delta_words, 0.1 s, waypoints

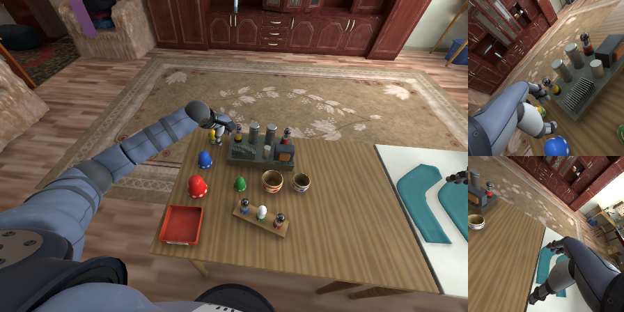R 508 390 199, 0 100 0, 29 0 96, 96, tips 15 -12 123, 21 106 124, 4 106 125, -13 107 122, -28 104 102. L -41 535 543, 2 100 5, -44 5 -90, 46, tips 15 -16 124, 24 -77 125, 6 -77 125, -10 -41 66, -21 -39 59. Base. Head 17 50. Camera 683, 0 77 64, 100 0 0

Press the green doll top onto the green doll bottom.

R right 0 L right 11 down 1 near 31 tipaway 0 close 1t500500500i500500500r500500500l500500499 B500500500 E497500
